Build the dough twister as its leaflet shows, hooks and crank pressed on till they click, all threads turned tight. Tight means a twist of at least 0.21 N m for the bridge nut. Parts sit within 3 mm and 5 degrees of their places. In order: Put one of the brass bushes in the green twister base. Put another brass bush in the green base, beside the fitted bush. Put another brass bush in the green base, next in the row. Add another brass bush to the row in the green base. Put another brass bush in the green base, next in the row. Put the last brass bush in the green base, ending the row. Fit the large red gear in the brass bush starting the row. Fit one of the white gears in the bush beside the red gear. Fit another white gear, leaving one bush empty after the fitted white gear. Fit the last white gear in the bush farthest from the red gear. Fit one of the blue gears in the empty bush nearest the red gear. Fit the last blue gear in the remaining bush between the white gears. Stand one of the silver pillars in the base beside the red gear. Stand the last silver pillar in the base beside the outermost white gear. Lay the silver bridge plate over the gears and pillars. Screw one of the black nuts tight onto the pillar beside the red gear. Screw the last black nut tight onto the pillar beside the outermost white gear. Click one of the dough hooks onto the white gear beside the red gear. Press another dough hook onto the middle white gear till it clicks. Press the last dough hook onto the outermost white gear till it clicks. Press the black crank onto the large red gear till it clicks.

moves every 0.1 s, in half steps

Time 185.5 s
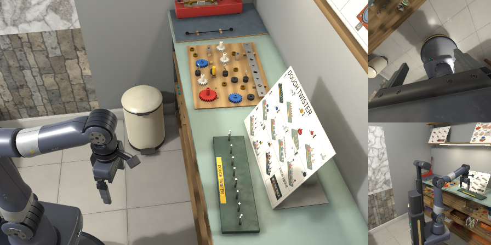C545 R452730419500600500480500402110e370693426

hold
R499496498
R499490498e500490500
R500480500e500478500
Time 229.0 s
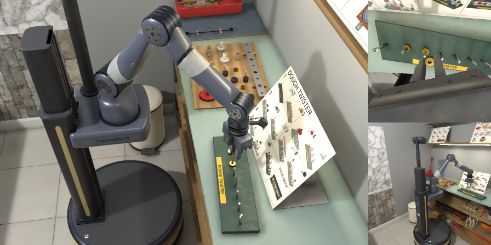C545 R544769473500600501546501411021e485659508

R495518452500504500500
R497512479
hold
hold
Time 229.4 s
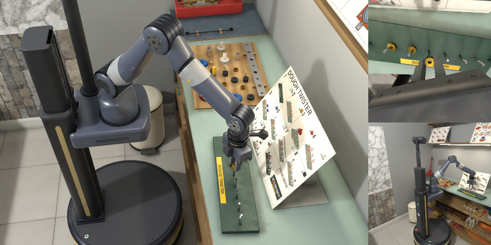C545 R543772466500600501544501410021e486661504

hold
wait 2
R499498503
hold
R499500503
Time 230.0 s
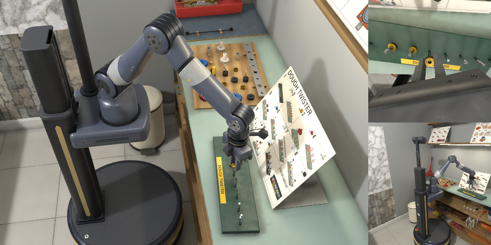C545 R543771467500600501544501410021e486661504

hold
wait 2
R498500501
R498504501
R501510502
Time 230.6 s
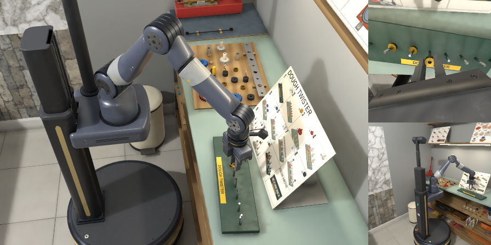C545 R543772467500600501544501410021e487661504

R500510500
R498510501
R498510501
R498510501
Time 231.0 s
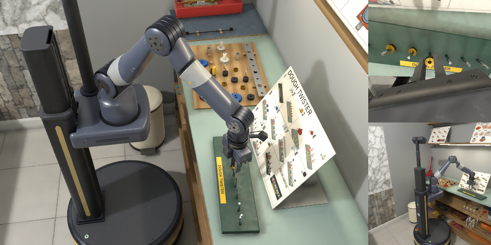C545 R543775467500600501544501410021e488662503

R498510501
R498510501
R500510500
R500510500
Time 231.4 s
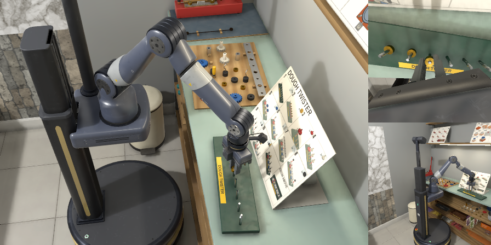C545 R543777467500600501544501410021e489664503

R498508501
R498510501
R498510501
R500510500
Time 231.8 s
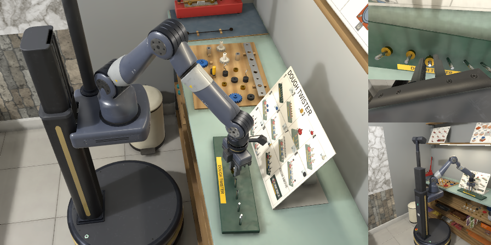C545 R543779467500600501544501410021e489665502

R500510500
R498510501
R498508501
R498508501
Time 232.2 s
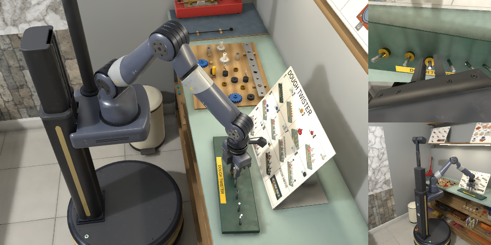C545 R543782467500600501544501410021e490666502

R500510500
R498512501
R498510501
R498506501
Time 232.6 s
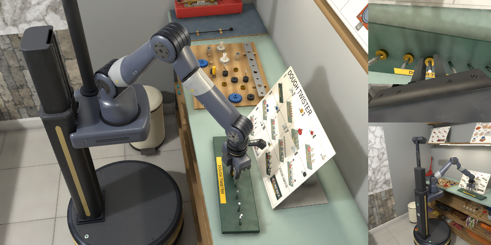C545 R543784467500600501544501410021e491667501

R500502500
hold
hold
R498500501500500500511
hold
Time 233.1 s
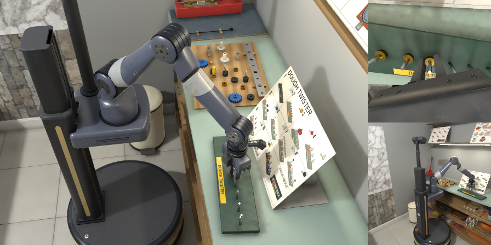C545 R543785467500600501544501410026e492667501

hold
hold
R500488500
R500464500
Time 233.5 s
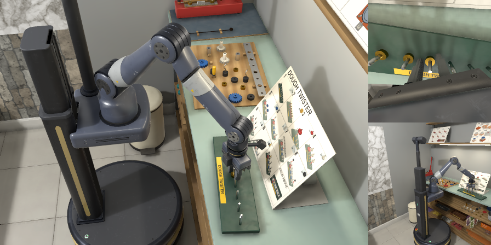C545 R543784467500600501544501410032e491667501

R498436504
R498414513500502500503
R501422538500504500500
R505456573500506500500
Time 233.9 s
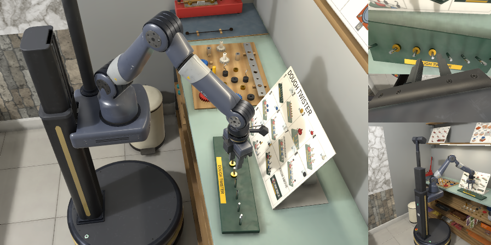C545 R544768471500600500543500410035e485659507

R509486599500508500500
R509498608500508500500
R509500608500508500500
R509500608500508500500
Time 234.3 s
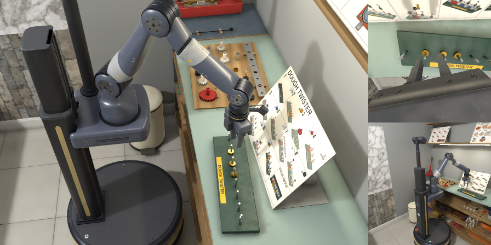C545 R546767493500600500537500407035e484654518

R508502606502508499500
R508502606502508499500
R509500608502508499500
R509500608500508500500
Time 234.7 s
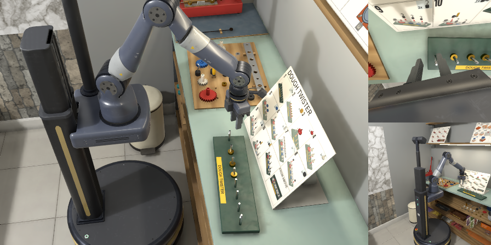C545 R548767516500600500531500405035e484652529

R510500605500508500500
R510502605503508501500
R510502605503508501500
R508500606502508499500
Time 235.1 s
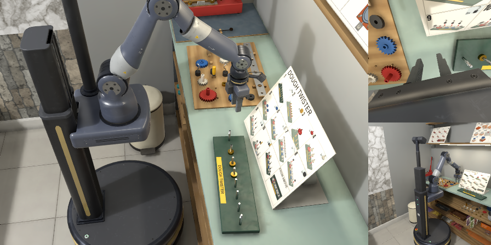C545 R550768540500600500525500403035e486653539

R509500608502508499500
R508500606502508499500
R510500605500508500500
R508500606500508500500
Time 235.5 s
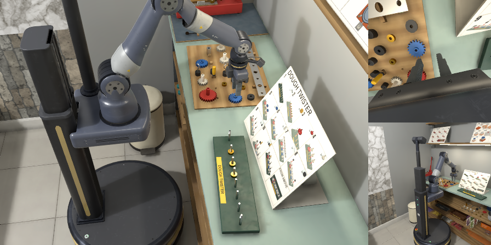C545 R552768563500600500519500402035e488655549

R510502605502508499500
R510500605502508499500
R509500603503508501500
R508500606502508499500
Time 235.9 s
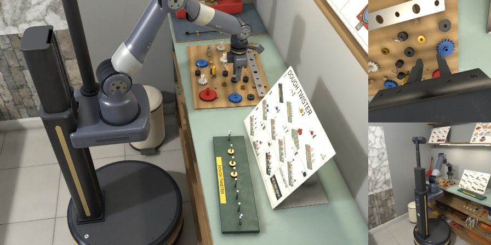C545 R555768587500600500513500401035e490660560

R508502606500508500500
R508504606500508500500
R510514601502508499500
R508528594502508499500
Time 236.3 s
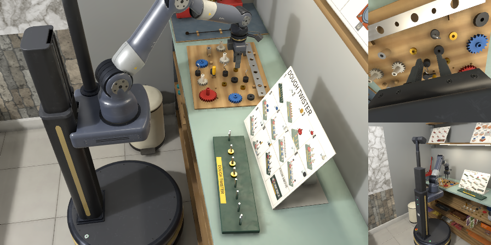C545 R557770610500600499507499400035e494668572

R505538573503506501500
R502542540
R501532513
hold
